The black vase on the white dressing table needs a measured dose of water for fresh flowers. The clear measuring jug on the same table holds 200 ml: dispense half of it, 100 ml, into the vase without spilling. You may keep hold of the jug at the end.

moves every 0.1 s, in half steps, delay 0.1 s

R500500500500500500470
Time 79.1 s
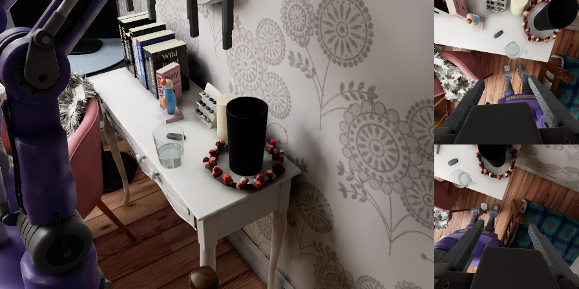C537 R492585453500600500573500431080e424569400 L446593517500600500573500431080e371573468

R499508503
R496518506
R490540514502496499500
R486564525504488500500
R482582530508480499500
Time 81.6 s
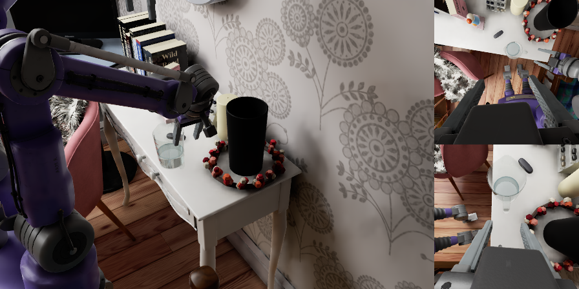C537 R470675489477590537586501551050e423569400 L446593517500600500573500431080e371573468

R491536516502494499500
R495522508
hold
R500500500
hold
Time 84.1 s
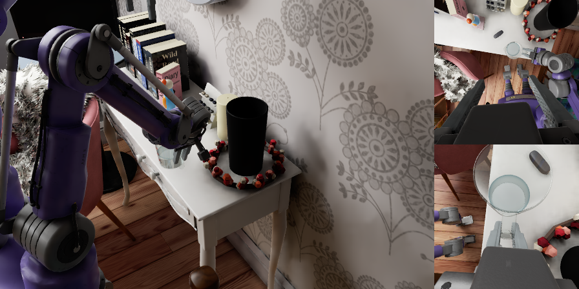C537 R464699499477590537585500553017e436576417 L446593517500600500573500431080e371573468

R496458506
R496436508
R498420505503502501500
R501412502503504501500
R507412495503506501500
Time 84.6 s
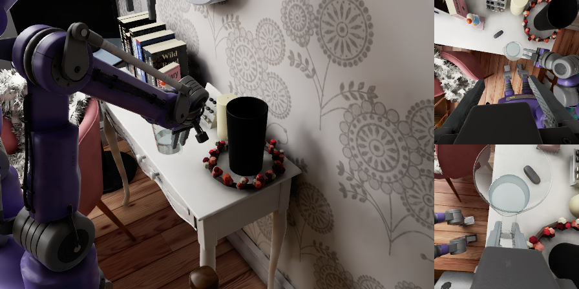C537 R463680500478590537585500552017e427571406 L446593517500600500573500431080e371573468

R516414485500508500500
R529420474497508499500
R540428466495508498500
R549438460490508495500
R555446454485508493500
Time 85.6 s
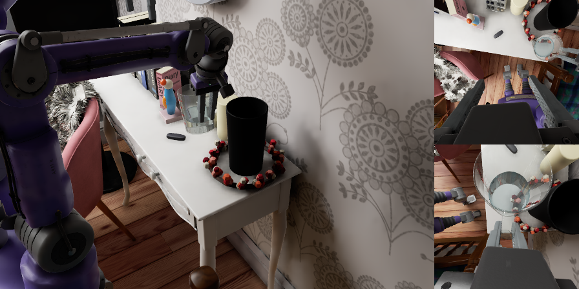C537 R490648478492598518592500540017e420569397 L446593517500600500573500431080e371573468

R572478447485506493500
R575482448489506493500
R573486451492506496500
R567490458495504498500
R559494465497502497500
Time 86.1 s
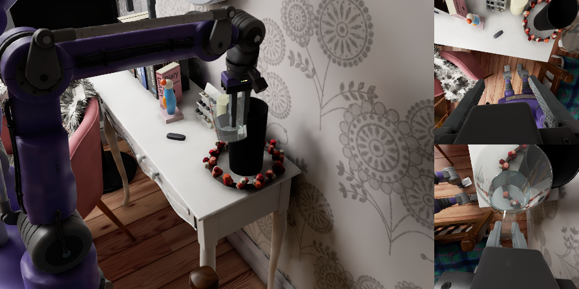C537 R508644465497600508594500535017e425570401 L446593517500600500573500431080e371573468

R542498476
R524498485500500500500
hold
R502498499
hold
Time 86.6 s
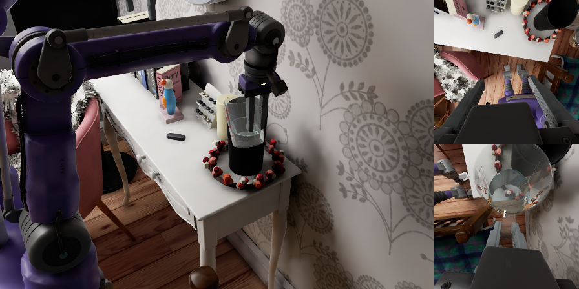C537 R516644460498600506594500535017e429571403 L446593517500600500573500431080e371573468

hold
R508494505495500498500
R518488513488500496500
R527484522480500493500
R532482529475500490500
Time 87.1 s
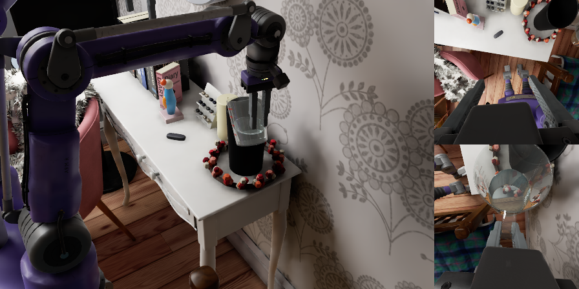C537 R519642462500600499594500535017e431571405 L446593517500600500573500431080e371573468

R530482529472500489500
R525482527471500490500
R519482523471500490500
R512480521472500489500
R504482518472500489500
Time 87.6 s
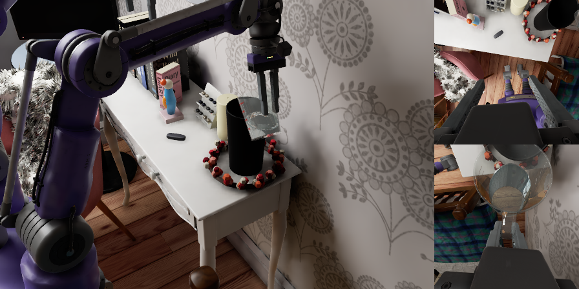C537 R526638469511595471594500535017e442577416 L446593517500600500573500431080e371573468

R497482516473500491500
R495484515476500492500
R496484512479500491500
R495486510480500493500
R493486511481500494500
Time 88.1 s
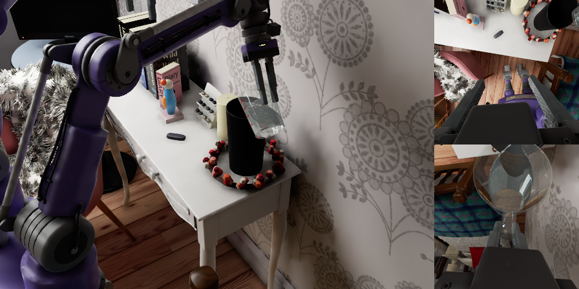C537 R526634473519584449594500535017e446583426 L446593517500600500573500431080e371573468

R494488513483500494500
R496490512487500494500
R496492508490500495500
R496492508492500496500
R498494505493500498500
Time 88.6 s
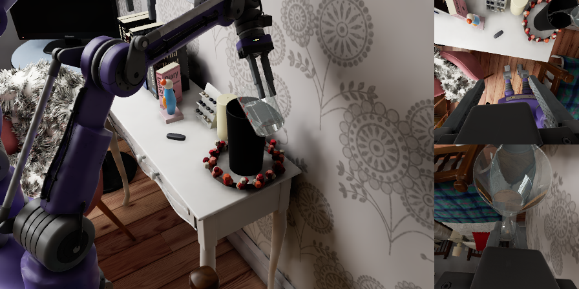C537 R525631476524574437594500535017e447587432 L446593517500600500573500431080e371573468

hold
hold
hold
hold
hold
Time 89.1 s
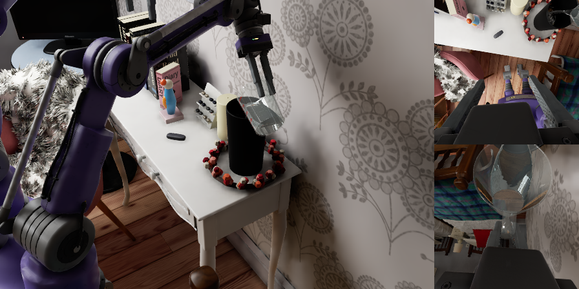C537 R525631476524573436594500535017e448588433 L446593517500600500573500431080e371573468

hold
hold
hold
hold
hold
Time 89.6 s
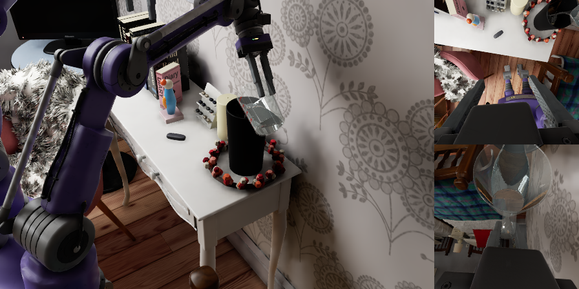C537 R525631476524573436594500535017e448588433 L446593517500600500573500431080e371573468

hold
hold
hold
R502504495507500502500
R504510488515500505500
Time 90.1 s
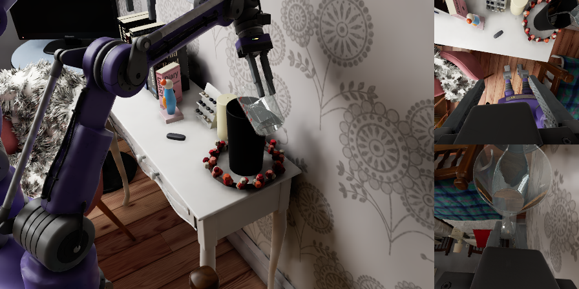C537 R525631476524574437594500535017e448588433 L446593517500600500573500431080e371573468

R506514483522500509500
R506516481530500512500
R506518481533500513500
R506518481532500511500
R502518482534500511500
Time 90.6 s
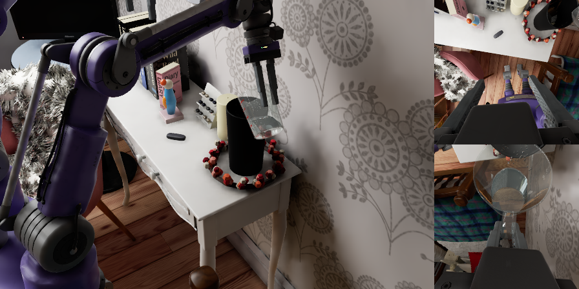C537 R527636471515589457594501535017e445582424 L446593517500600500573500431080e371573468

R495518481534500511500
R485516478532500511500
R476514475532500511500
R469516473533500513500
R463518471533500513500
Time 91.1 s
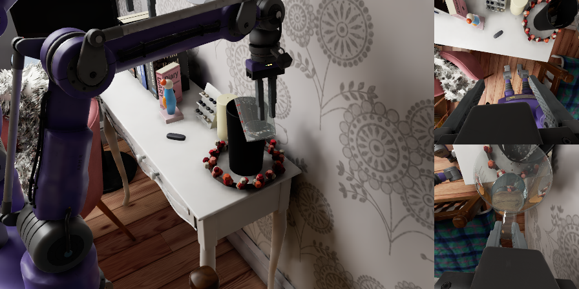C537 R523641465505599488594500535017e438574411 L446593517500600500573500431080e371573468

R458518469533500513500
R455520470532500511500
R453524473532500511500
R452524475535500513500
R451526478535500513500
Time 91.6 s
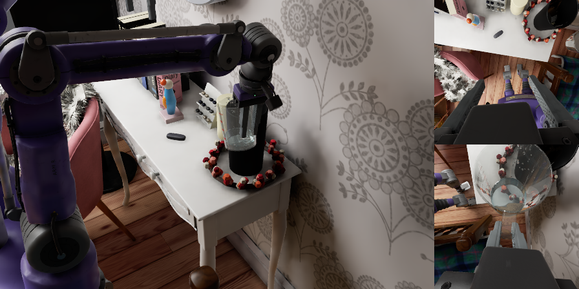C537 R511647457493598520594500535017e424569400 L446593517500600500573500431080e371573468

R454526481530500512500
R466520489522500509500
R479512495515500507500
R490506497508500504500
hold
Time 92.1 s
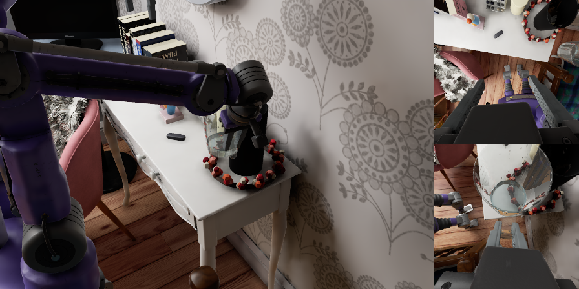C537 R501653454485590541594500535017e416569397 L446593517500600500573500431080e371573468

hold
hold
R501498502503500501500
hold
hold
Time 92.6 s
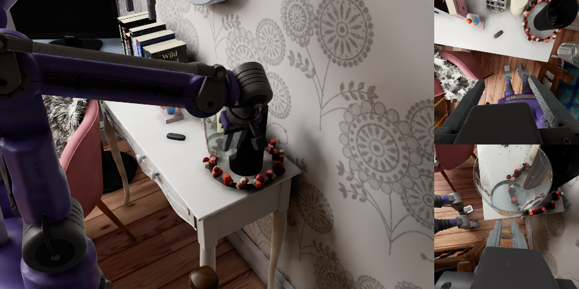C537 R502653454485590541594500535017e416569397 L446593517500600500573500431080e371573468

hold
hold
hold
hold
hold
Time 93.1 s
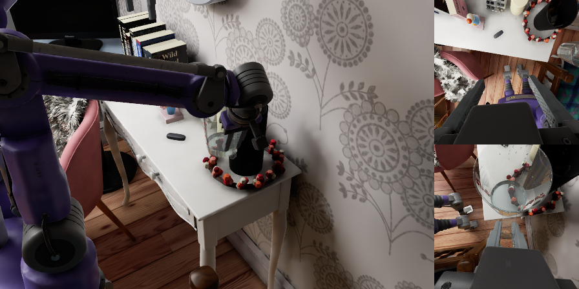C537 R502653454485590541594500535017e416569397 L446593517500600500573500431080e371573468

hold
hold
hold
hold
hold
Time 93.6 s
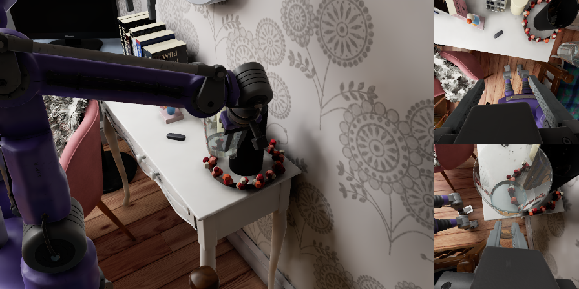C537 R502653454485590541594500535017e416569397 L446593517500600500573500431080e371573468

done
